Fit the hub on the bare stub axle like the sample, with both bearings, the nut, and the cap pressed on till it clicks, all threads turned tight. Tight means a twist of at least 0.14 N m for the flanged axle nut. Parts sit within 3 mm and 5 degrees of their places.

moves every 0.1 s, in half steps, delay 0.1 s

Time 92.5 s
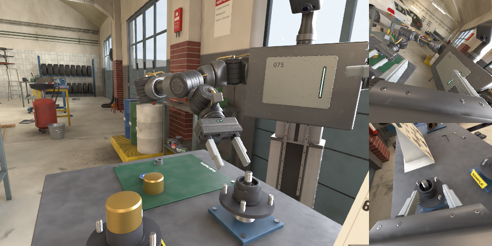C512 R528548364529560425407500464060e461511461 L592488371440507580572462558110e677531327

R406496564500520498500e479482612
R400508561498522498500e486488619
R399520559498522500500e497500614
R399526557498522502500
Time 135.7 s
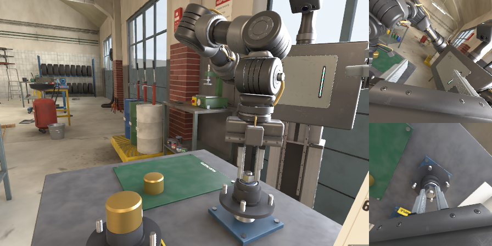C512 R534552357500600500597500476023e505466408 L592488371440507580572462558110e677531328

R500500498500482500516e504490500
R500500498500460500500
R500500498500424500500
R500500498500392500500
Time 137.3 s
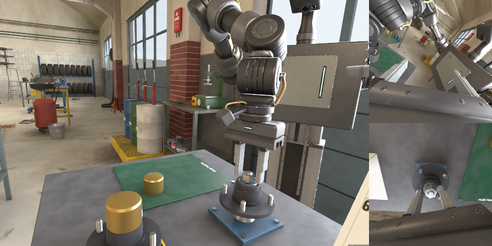C512 R534552357500600500429500570039e514451409 L592488371440507580572462558110e677531328

R502500500500372498500e494504501
R500500500500374500500e500498500
R500500500500372500500e498500500
R500500500500372500500e500500500
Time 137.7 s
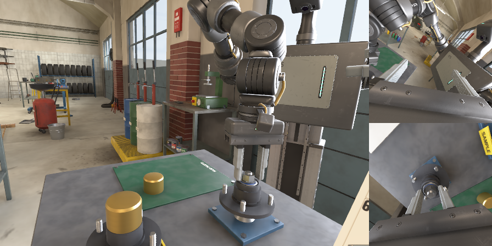C512 R534552357500600500401500488039e514451409 L592488371440507580572462558110e677531328

R500500500500372500500e500498502
R500498500500372500500e500498502
R500498502500372500500e498500500
R500500502500378500500e500498500
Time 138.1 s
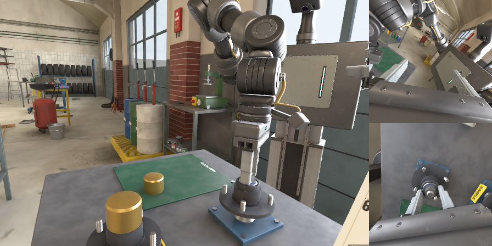C512 R534552357500600500447500415039e514451409 L592488371440507580572462558110e677531328

R500500500500406500500e498504500
R500500500500442500476
R498500500500486500500
R500500500500526500500
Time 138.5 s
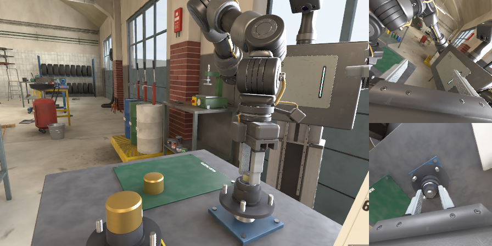C512 R534552357500600500522500402039e513451409 L592488371440507580572462558110e677531328

R500500500500570500500
R502500498500604500500
R500500498500620500500
R500500498500622500500
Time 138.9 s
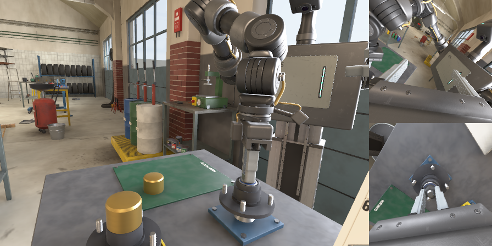C512 R534552357500600500492500400024e511454409 L592488371440507580572462558110e677531328

R500500498498624500500
R500500498498624500500
R500500498500624500500
R500500498498622500500e488520499
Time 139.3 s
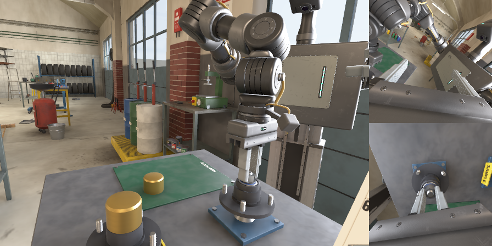C512 R534552357500600500413500450024e507460408 L592488371440507580572462558110e677531328

R500500498498624500500e492512499
R500500498500624500500e498502500
R500500498500622500500e500502500
R500500498500622500500e500500500
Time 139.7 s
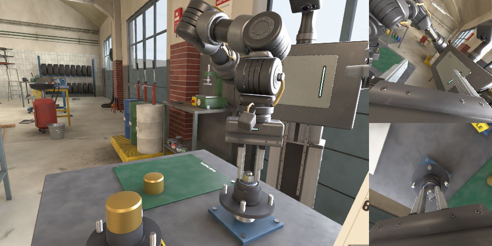C512 R534552357500600500406500534024e506463408 L592488371440507580572462558110e678531328

R500500498500624500500e498504500
R500500498500624502500e502498500
R500500498500624502500e500502500
R500500498500622500500e502496500
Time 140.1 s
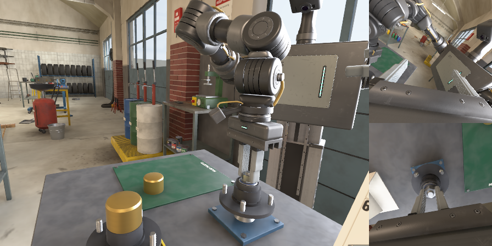C512 R534552357500600500454500589023e506463408 L592488371440507580572462558110e678531328

R500500498500624500500e502496500
R500500498500622500500e502498500
R500500500500622500500e502496500
R500500500500624500500
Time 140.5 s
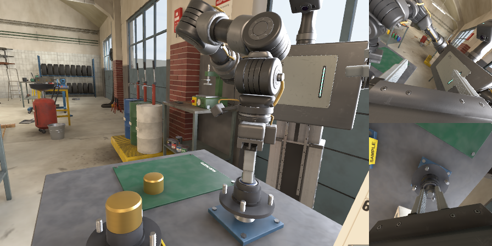C512 R534552357500600500547500588023e506463408 L592488371440507580572462558110e677531328

R500500500500622500500e500502498
R500500500500618500500e502502498
R500500500500600500500
R500500500500574500500
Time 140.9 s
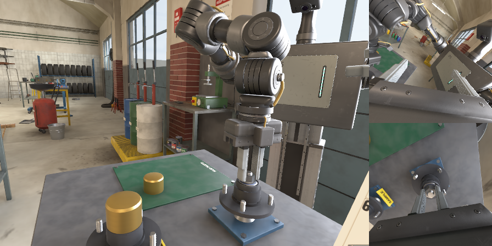C512 R534552357500600500595500532023e505463408 L592488371440507580572462558110e677531328

R500500500500540500500
hold
hold
hold
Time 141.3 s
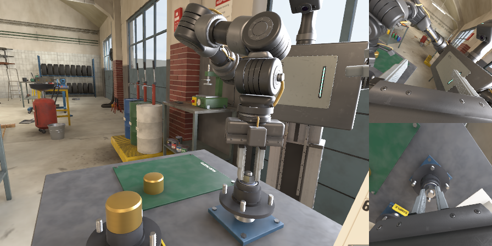C512 R534552357500600500599500489023e505465408 L592488371440507580572462558110e677531328

R500500500500500500521
hold
hold
R498496500500502500540
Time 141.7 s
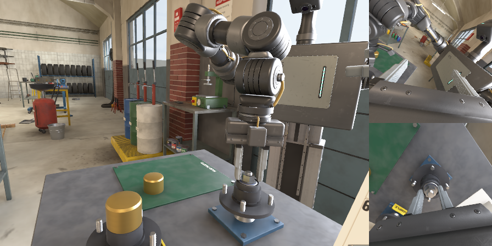C512 R534552357500600500599500490043e505465408 L592488371440507580572462558110e677531328

R489478505498496500534e499466512
R477458511496484502500e487444529
R457456521485450504500e458442550
R442468530475418509500e428460568
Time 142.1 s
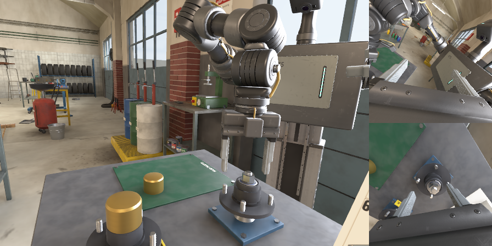C512 R531547358499600497600501497078e504460411 L592488371440507580572462558110e677531328

R430484532470398517500e417474579
R426496534469394525500e418484581
R428506532472396533500e427492578
R430510532473398539500e431500579
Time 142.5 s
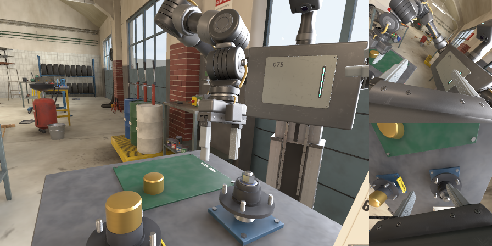C512 R517544365495597475577520560078e489453425 L592488371440507580572462558110e677531328

R430516530475400545500e437510575
R428518532476402552500e437520577
R430522532479406558500e439530578
R432524531481410562500e441544580
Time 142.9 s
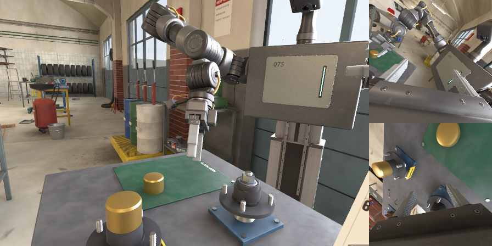C512 R503548371490588453511548587078e475455441 L592488371440507580572462558110e678531328

R436524529483418564500e445552580
R443524526485426565500e449560581
R449524524487436563500e455564579
R451526523489444561500
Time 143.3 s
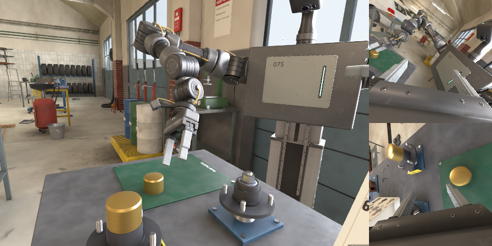C512 R490553377484575436444546568078e464465458 L592488371440507580572462558110e677531328

R455524521491448561500
R460526520491452561500
R462528518493454562500
R466528516494466550500e488580573
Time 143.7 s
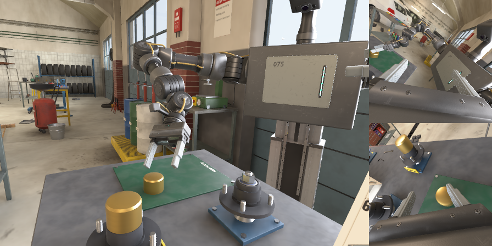C512 R481558381479563425410517540078e457480474 L592488371440507580572462558110e678531328

R477524511497480530500e494562552
R487520507498490514500e498546534
R496512502
hold
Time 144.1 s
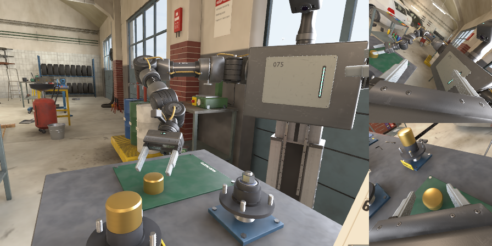C512 R477563383478558422404500528078e456492485 L592488371440507580572462558110e677531328

hold
hold
R500512502
R500522504
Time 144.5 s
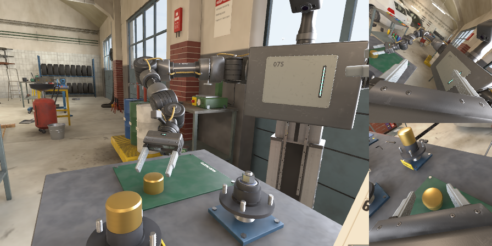C512 R477563383478558421404500527078e456493485 L592488371440507580572462558110e678531328

R500530504
R500528502
R500526500
R500518500
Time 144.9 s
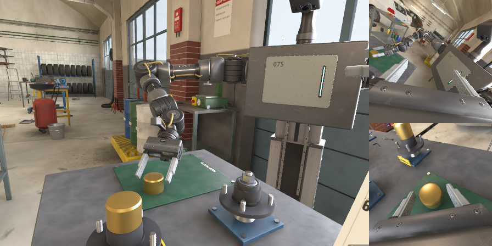C512 R477569384478558421404500527078e456498486 L592488371440507580572462558110e678531328

R500510500
hold
hold
R502500500500500500465
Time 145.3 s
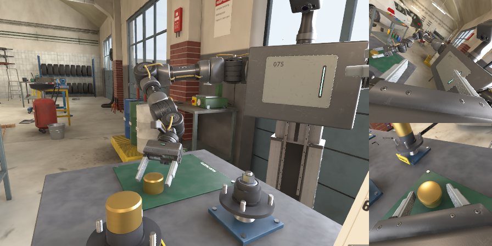C512 R477571384478558421404500527078e456500485 L592488371440507580572462558110e678531328

hold
R500500500
hold
hold
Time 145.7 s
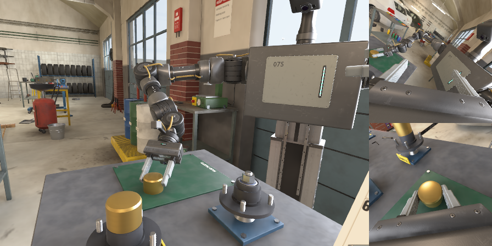C512 R477571384478558421404500527055e456500485 L592488371440507580572462558110e678531328

hold
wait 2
R515478492498498500500
R532456484498494500500
R555440472500490500500
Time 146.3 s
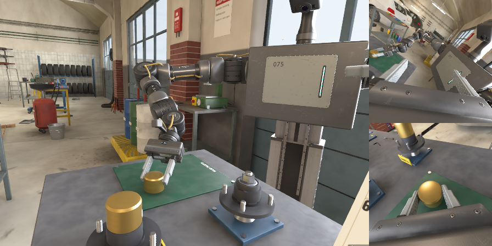C512 R479569383479557421403500526055e456499485 L592488371440507580572462558110e678531328

R572436466502486500500e503448442
R581438461500484500500e504440426
R583440457500484500500e513438419
R587444458500484500500
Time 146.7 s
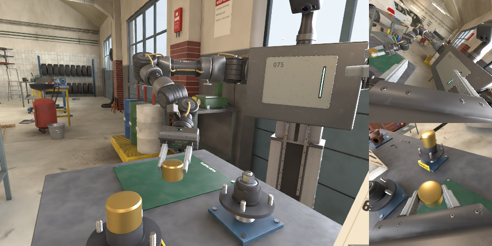C512 R493556376486557419401500517055e456490475 L592488371440507580572462558110e677531328

R589446458500484500500
R590450456500484500500
R590452456500484500500
R594458454502484500500e553434405
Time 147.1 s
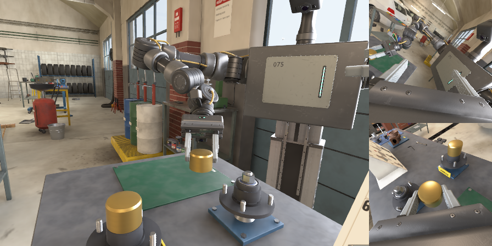C512 R511545367496557418400500506055e461478457 L592488371440507580572462558110e677531328

R592464456502484500500e556440412
R585474459500486500500e553458423
R574488466500488500500e545478437
R549512477500492500500e529508453
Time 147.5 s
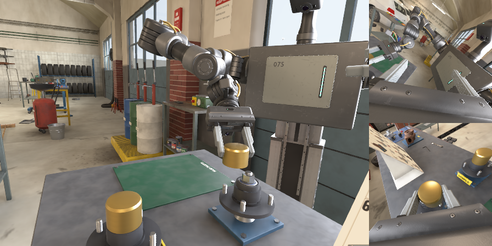C512 R529539358504558418400500495055e472467439 L592488371440507580572462558110e677531328

R526530487e511532471
R511538495e498546486
R502534500e492540497
R500520502e496522498
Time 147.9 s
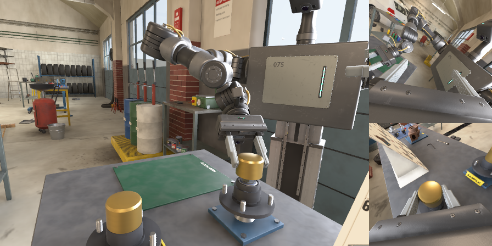C512 R534545355506558419400500493055e476471432 L592488371440507580572462558110e677531328

hold
hold
hold
hold
R498508500
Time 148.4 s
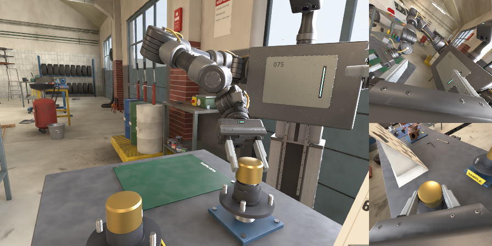C512 R534546356506558419400500493055e475474432 L592488371440507580572462558110e677531328

R500518500
R500524500
R500524500
R498524500
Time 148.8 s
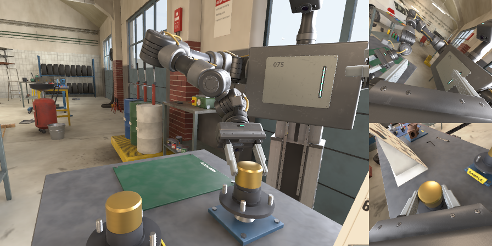C512 R534549355506558419400500493055e474477432 L592488371440507580572462558110e677531328

R500522500
R498530502
R500530502
R500522502
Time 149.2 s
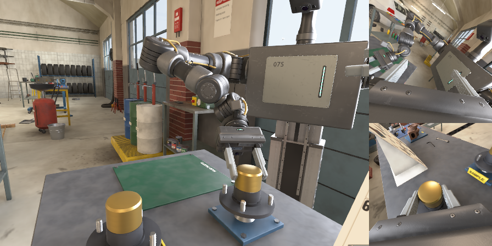C512 R534551355506556417400500493055e473482433 L592488372440507580572463558110e677531328

R500510502
R500508502
hold
hold
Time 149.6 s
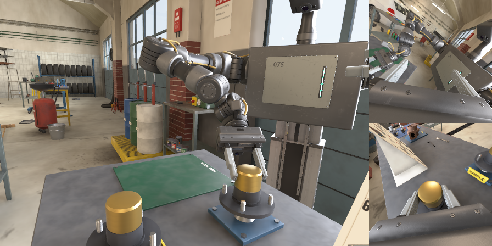C512 R534551355506556418400500493055e473481433 L592488371440507580572462558110e677531328

hold
hold
R500500500500500500500
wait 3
R500500500500500500523
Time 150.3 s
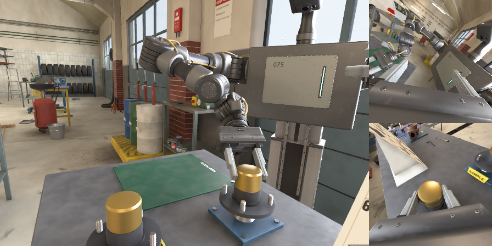C512 R534551355506556418400500493055e473481433 L592488371440507580572462558110e677531328

hold
hold
hold
R497492506502500500500
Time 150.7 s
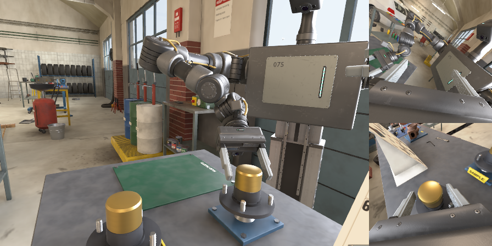C512 R534551355506556418400500493078e473481433 L592488371440507580572462558110e677531328

R496472522
R492444537
R488420551
R488408553e507384541
